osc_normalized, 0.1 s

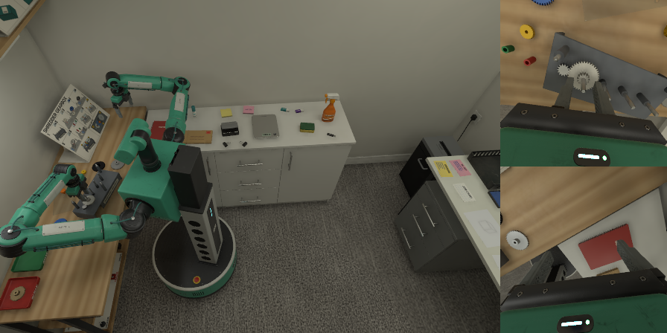R 457 -463 214, 0 0 -100, -8 -100 0, 110. L 447 95 114, 0 0 -100, 20 -98 0, 34. Base. Camera -552 720 1406, 13 -60 -79, -98 -20 0

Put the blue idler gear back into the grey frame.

[0.000, 0.000, 0.000, 0.000, 0.000, 0.000, -1.00, 0.038, 0.045, 0.090, 0.002, 0.001, -0.016, 0.39, 0.000, 0.000, 0.000]
